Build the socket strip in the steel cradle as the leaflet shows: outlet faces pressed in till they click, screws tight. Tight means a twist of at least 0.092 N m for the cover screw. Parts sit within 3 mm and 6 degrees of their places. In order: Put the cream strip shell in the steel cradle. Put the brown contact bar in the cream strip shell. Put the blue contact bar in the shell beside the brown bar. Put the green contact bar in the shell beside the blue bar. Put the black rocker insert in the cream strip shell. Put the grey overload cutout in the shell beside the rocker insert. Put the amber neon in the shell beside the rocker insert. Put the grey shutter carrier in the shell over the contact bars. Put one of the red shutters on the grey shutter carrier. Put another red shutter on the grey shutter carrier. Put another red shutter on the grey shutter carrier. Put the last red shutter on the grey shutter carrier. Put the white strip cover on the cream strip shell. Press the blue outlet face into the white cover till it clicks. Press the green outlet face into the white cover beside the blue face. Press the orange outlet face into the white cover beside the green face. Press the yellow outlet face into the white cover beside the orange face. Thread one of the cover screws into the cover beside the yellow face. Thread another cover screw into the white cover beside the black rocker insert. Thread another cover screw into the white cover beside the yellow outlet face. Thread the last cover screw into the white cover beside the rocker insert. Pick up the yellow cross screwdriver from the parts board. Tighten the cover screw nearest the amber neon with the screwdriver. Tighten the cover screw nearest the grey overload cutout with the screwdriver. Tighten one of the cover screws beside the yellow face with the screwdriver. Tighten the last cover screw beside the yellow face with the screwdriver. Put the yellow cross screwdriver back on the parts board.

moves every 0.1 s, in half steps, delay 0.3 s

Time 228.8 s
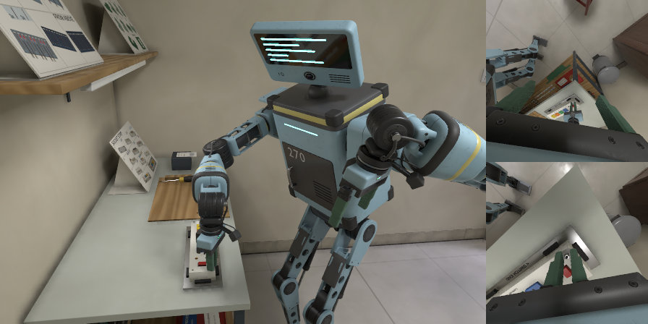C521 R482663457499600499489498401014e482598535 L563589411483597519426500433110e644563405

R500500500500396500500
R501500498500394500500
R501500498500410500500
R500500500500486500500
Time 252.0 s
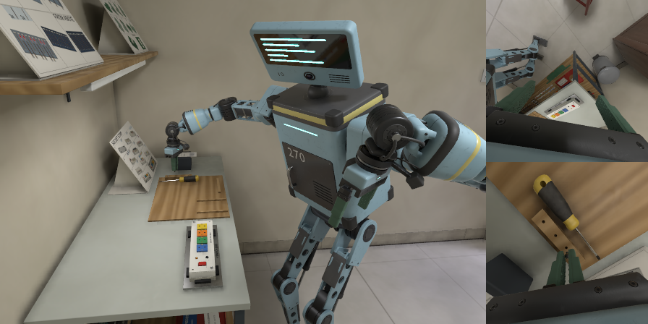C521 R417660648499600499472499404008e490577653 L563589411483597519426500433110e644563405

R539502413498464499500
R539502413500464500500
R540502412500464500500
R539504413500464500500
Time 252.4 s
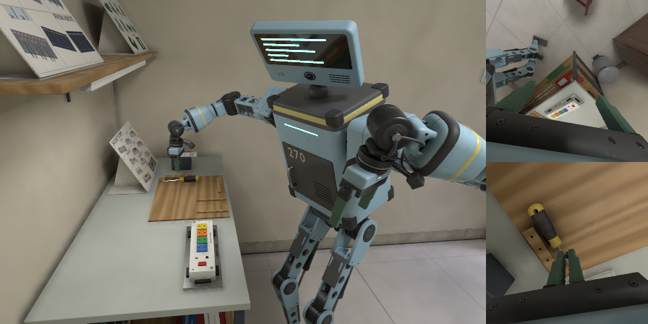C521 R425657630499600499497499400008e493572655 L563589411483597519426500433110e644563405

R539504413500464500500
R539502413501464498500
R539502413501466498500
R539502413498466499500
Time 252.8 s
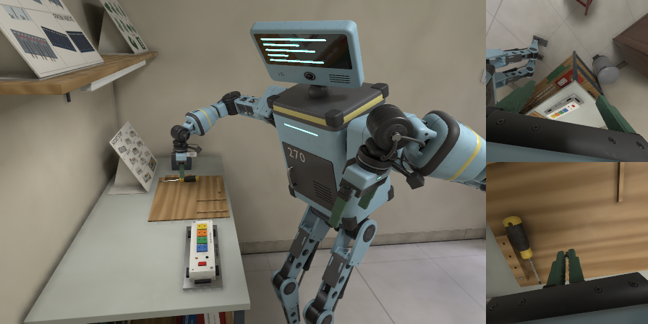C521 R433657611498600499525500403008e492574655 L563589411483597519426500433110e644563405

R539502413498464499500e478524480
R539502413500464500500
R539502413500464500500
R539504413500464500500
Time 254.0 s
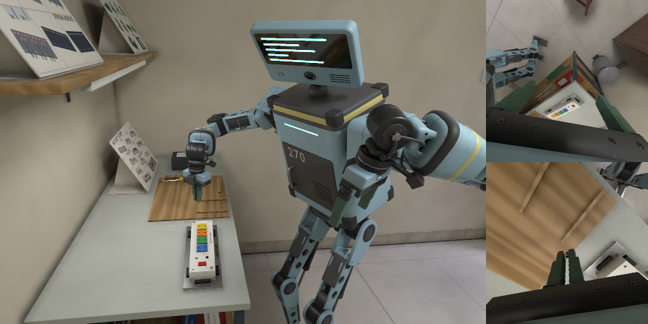C521 R460658552499600499588501453008e474598629 L563589411483597519426500433110e644563405

R536502416498466499500
R535502425498470499500
R525500443500478500500
R517500463500484500500
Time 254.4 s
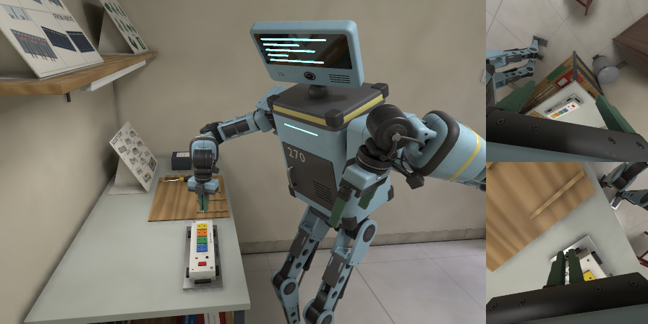C521 R469659533499600499598500479008e469604612 L563589411484597519426500433110e644563405

R508500481
hold
hold
R501504508500500500500
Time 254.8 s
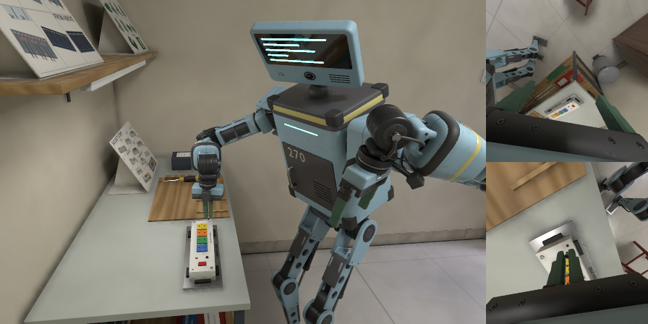C521 R473659524499600499600501491008e467606602 L563589411483597519426500433110e644563405

R504508514
R503512513
R501514508
R499512504
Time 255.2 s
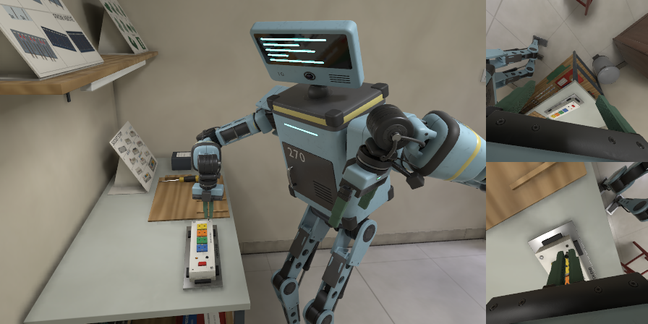C521 R473659526499600499600501491008e468607604 L563589411483597519426500433110e644563405

R499510502
R500506500
R500506500
R500504500500498500500
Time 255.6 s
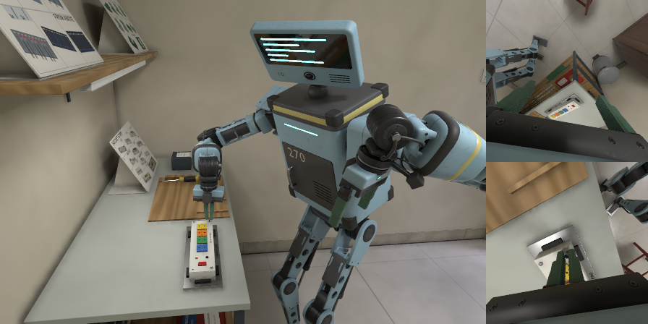C521 R473662527499600499600501491008e468607605 L563589411483597519426500433110e644563405

R500504500
hold
hold
R500504500500546500500
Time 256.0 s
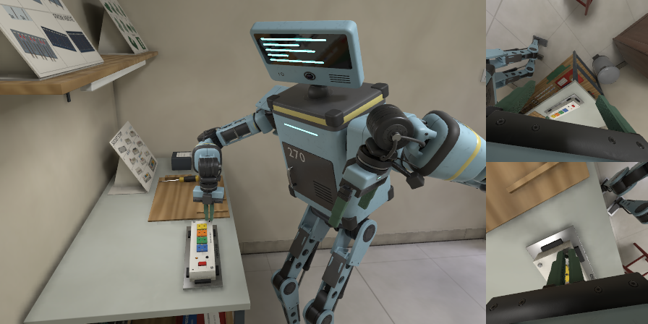C521 R473663527499600499600501492008e468607605 L563589411483597519426500433110e644563405

R500504500500594500500
R503504500500608500500
R501504498500610500500
R501504498500610500500
R503504497500610500500
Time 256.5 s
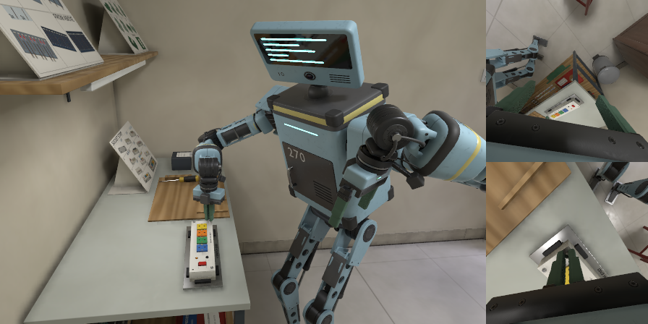C521 R473663527499600499586500450008e470610605 L563589411483597519426500433110e644563405

R500504497500610500500e519532495
R500504497498610499500
R497504497497610500500
R497504497499610502500
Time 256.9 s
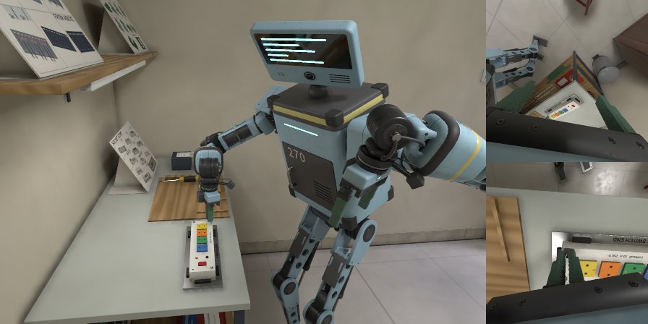C521 R474663526499600499521500402008e473616604 L563589411483597519426500433110e644563405

R497504500499610502500
R497504500500610500500e525536494
R499504502500610500500
R500504500500610500500
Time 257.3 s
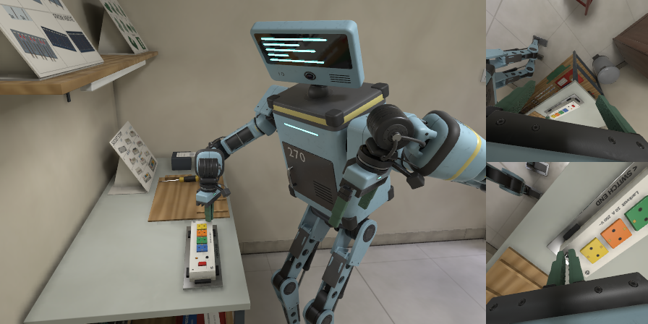C521 R473663526499600499442499419008e477622603 L563589411483597519426500433110e644563405

R500504500500610500500e533536488
R499504502500610500500
R499504502500610500500
R500504503500610500500
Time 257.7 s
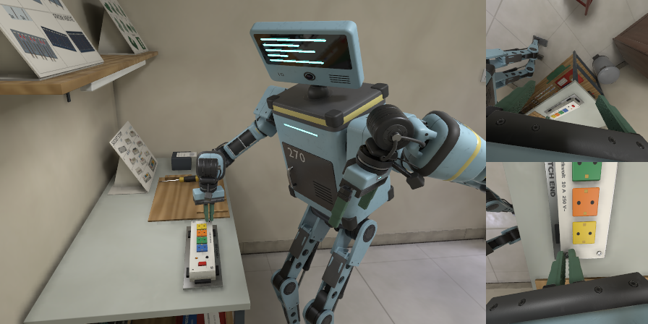C521 R473663526500600499401499489008e483630600 L563589411483597519426500433110e644563405

R500504503500610500500
R500504503500610500500e518516491
R500504503500610500500e503502500
R500504503500610500500e500500503
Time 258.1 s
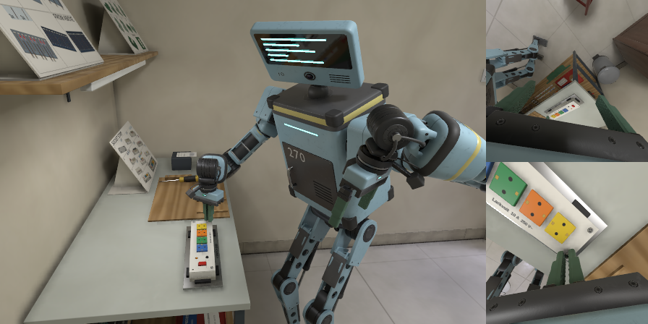C521 R473663526499600498425501566008e490637597 L563589411483597519426500433110e644563405

R502504501500610500500e502500501
R503504503500610500500e502500501
R503504503500608500500e500500503
R502504501500608500500e500500503
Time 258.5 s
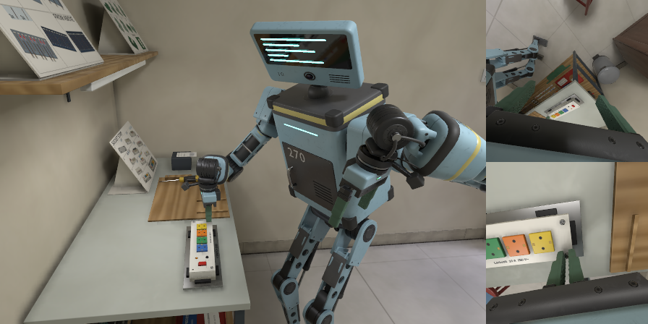C521 R473663526499600499499501600008e491637597 L563589411483597519426500433110e644563405

R502504501500610500500e502502501
R502504501498604499500e503502503
R502504501498564499500
R502504501500522500500
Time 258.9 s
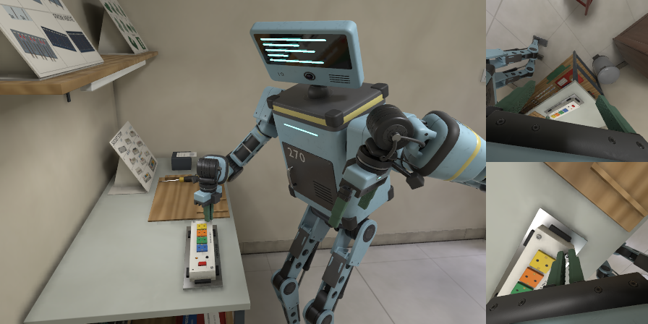C521 R473663526499600499573502569008e491637597 L563589411483597519426500433110e644563405

hold
hold
R500500500
hold
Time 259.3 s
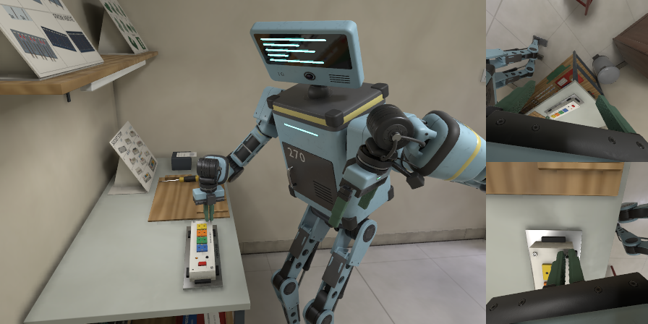C521 R473663526499600499593501536008e491637597 L563589411483597519426500433110e644563405

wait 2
R501502498500456500510e456460523
R500502497500412500506e418416542
R499504502501400498500e424412534
R500502503501398498500
R502500501501398498500
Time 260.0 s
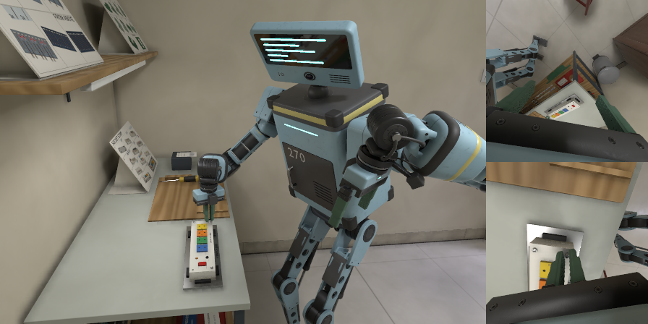C521 R473663526499600499577502564017e482628602 L563589411483597519426500433110e644563405

R501498498498398499500
R500498500498398499500
R500500500500398500500
R500500500500398500500
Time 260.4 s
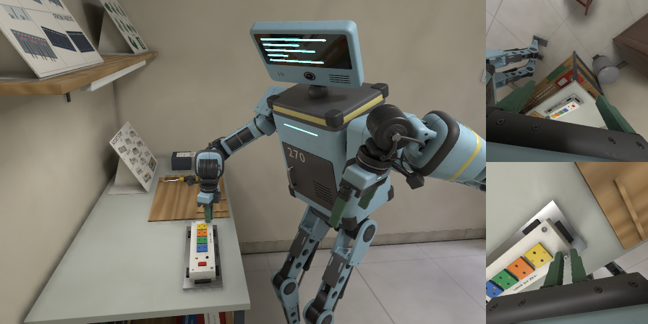C521 R473664526499600499509501600014e475619604 L563589411483597519426500433110e644563405

R500500500500398500500
R500500500500398500500
R500500500500398500500e484472500
R500500500500398500500
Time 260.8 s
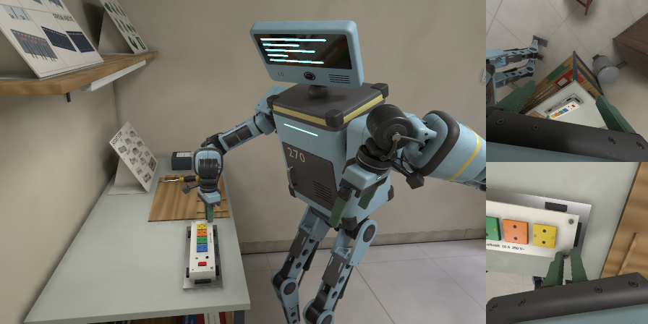C521 R473664527499600499436500577014e471613605 L563589411483597519426500433110e644563405

R500500500500398500500
R500500500500398500500
R500500500500398500500
R500500500503398500500
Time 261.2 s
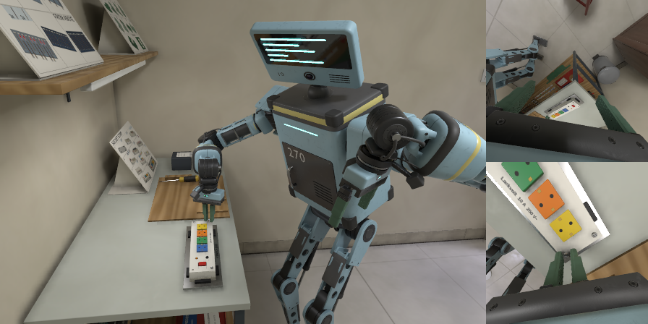C521 R473664527499600499400499509014e469608605 L563589411483597519426500433110e644563405

R500500500501398498500
R500500497500396500500
R500500500500398500500
R500498500500398500500
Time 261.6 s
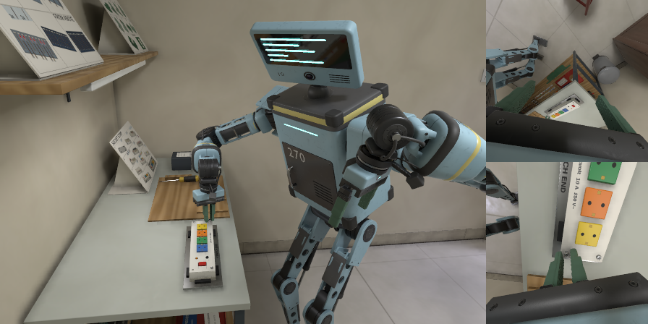C521 R473664527500600499423499436014e467604604 L563589411483597519426500433110e644563405

R500498500500398500500
R500500500500398500500
R500500500500398500500
R500500500500398500500
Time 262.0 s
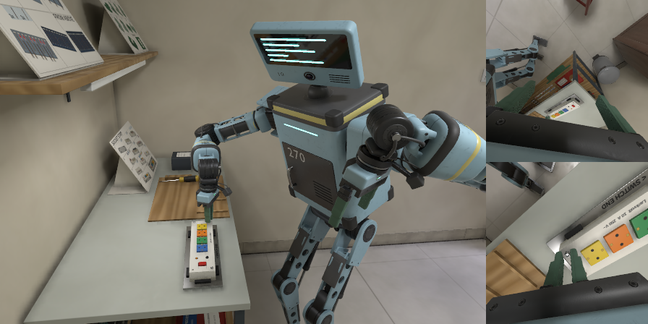C521 R473664527499600499492499400014e465601604 L563589411483597519426500433110e644563405

R500500500502398501500
R500500500502398501500
R501500498501412498500
R500500500501486498500
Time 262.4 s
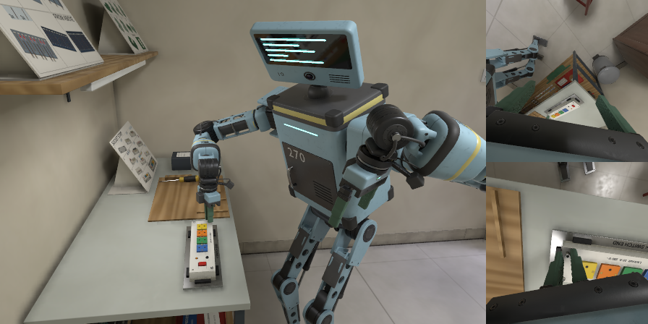C521 R473664527499600499565500424014e464597604 L563589411483597519426500433110e644563405

R500500500500568500486
R500502500500604500500
R500500500500608500500
R499502502499608502500
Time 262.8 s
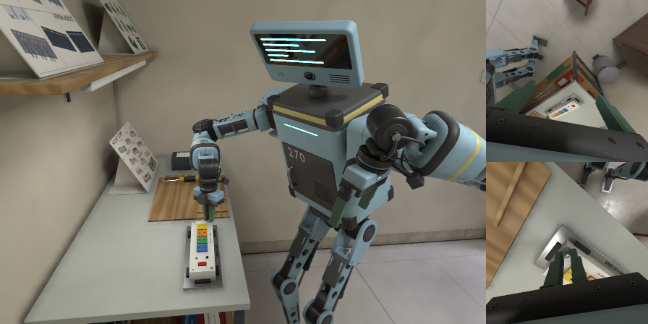C521 R473664526500600499573500432010e464597603 L563589411483597519426500433110e644563405

R499502502499610502500
R499502502500610500500
R500502500500608500500
R500502500500608500500e506514502
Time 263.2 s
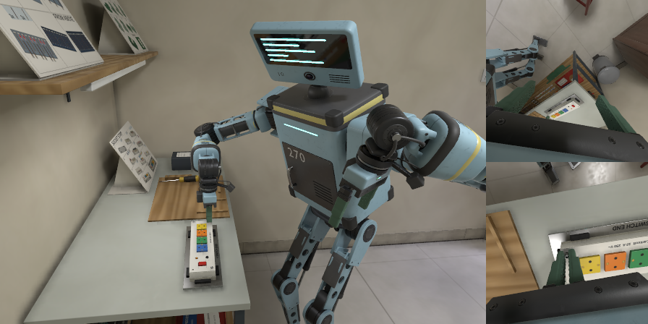C521 R473664526499600499498499400008e465601604 L563589411483597519426500433110e644563405

R499502502498608499500
R499502502500608500500
R500502503500610500500
R500502503500610500500
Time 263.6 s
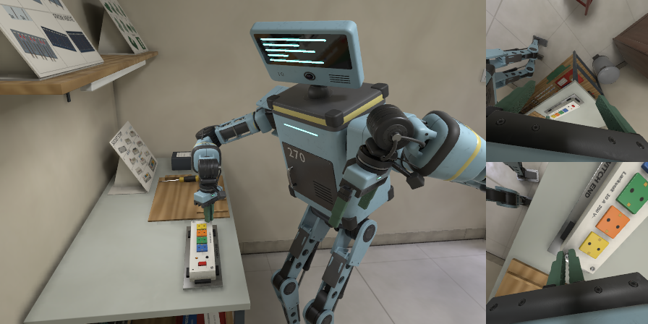C521 R473664526500600499425499434008e467605604 L563589411483597519426500433110e644563405

R500502503500608500500
R500502503500608500500
R500502503500608500500
R500502503500608500500
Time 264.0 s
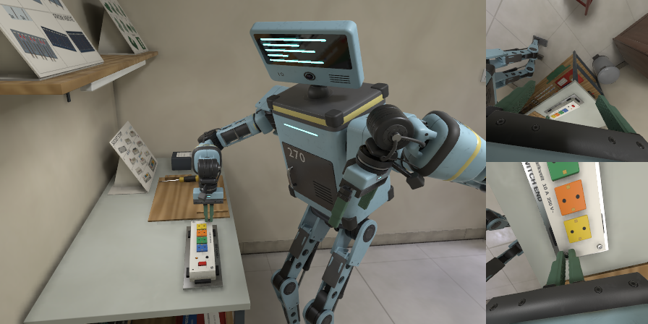C521 R473664526500600498401500512008e469610605 L563589411483597519426500433110e644563405

R500502503501608498500
R500502503501610498500
R500502503502610501500
R502502501502608501500
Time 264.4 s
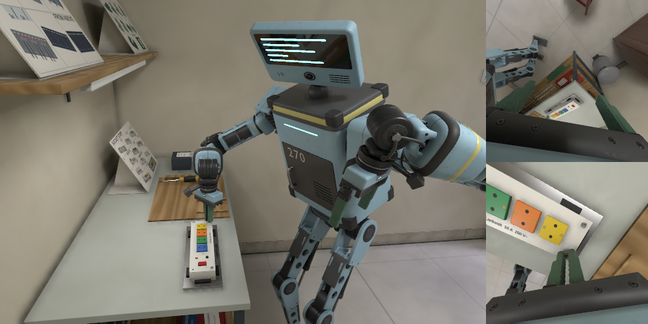C521 R473664526500600498442501581008e473615605 L563589411483597519426500433110e644563405

R502502501500608500500
R502502501500608500500
R502502501500608500500e519524495
R502502501500608500500
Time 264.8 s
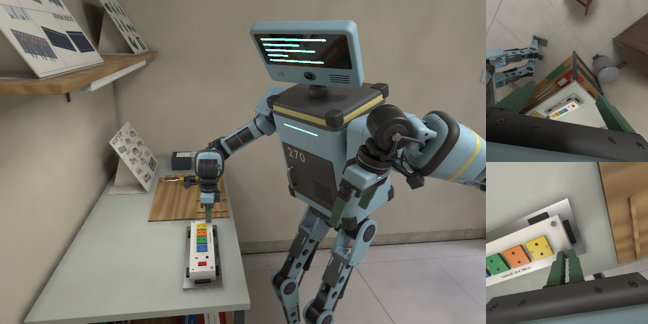C521 R473664526499600499522502598008e477622604 L563589411483597519426500433110e644563405

R502502501500608500500
R502502501498610499500
R502502501498602499500
R500502503500562500500
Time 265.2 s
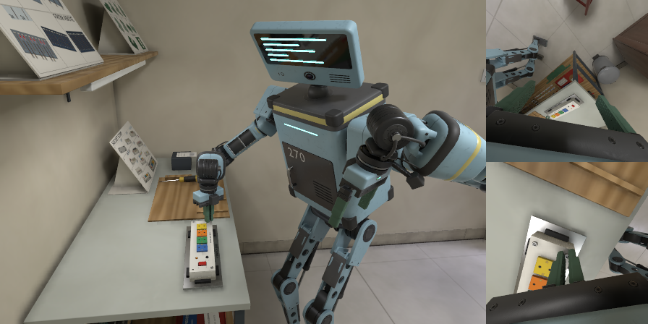C521 R473664526499600499587501549008e482628602 L563589411483597519426500433110e644563405

hold
hold
R500502503501500498500
hold
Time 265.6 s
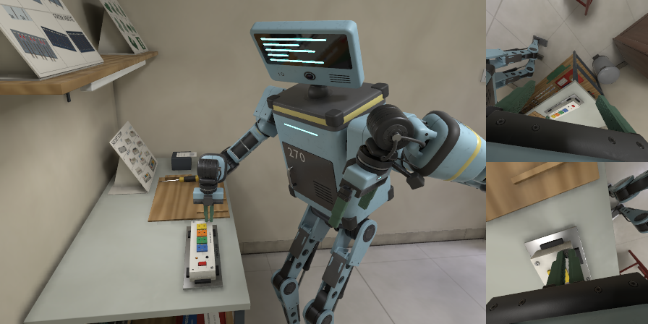C521 R473664526499600498600501503008e486632600 L563589410483597519426500433110e644563405

R500500500500500500500
hold
hold
hold
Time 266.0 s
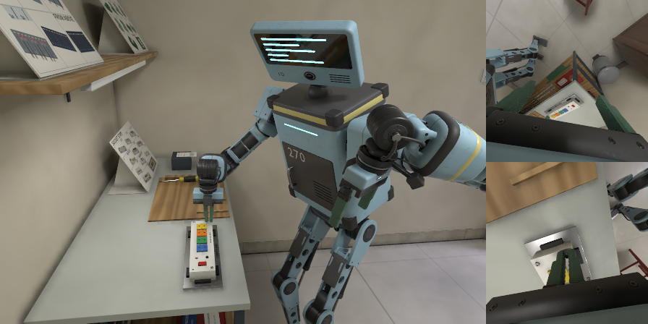C521 R473664526500600498600500502008e486632600 L563589411483597519426500433110e644563405

R499500502502454501510
R500502503502410501506
R500502500500398500500e458452517
R502502501501396498500
R499502502500396500500
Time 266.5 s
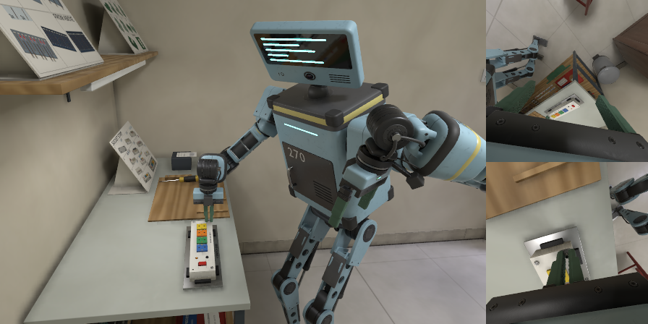C521 R473664526499600499597501525008e483629602 L563589411483597519426500433110e644563405

R498500499500396500500
R500498500500396500500
R500498500500398500500
R500500500500398500500
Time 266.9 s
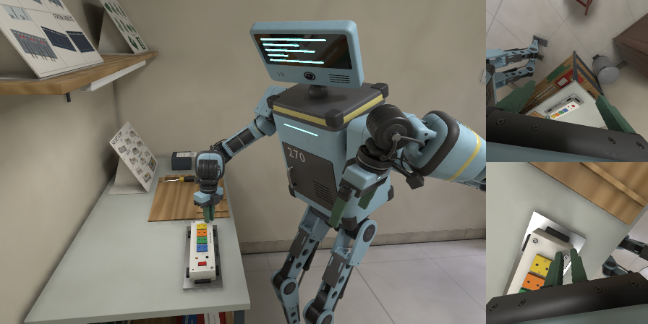C521 R473664527499600499550501587014e476621604 L563589411483597519426500433110e644563405

R501500498500396500500
R500500500500396500500e483470502
R500500500500398500500
R500500500500398500500
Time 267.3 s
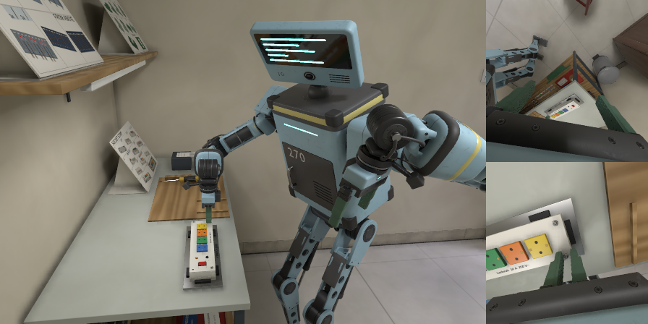C521 R473664527499600499473501596014e473615605 L563589411483597519426500433110e644563405

R500500500500398500500
R500498500500398500500
R500500500501396498500
R500500500501396498500
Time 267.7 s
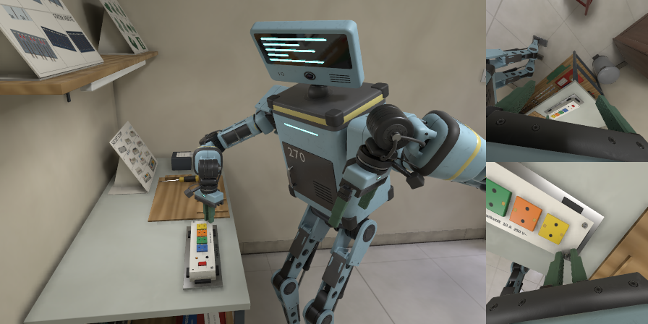C521 R473664527499600499413500549014e469610605 L563589411483597519426500433110e644563405

R500500500500398500500
R501500498500398500500
R500500500500398500500
R500500500500398500500
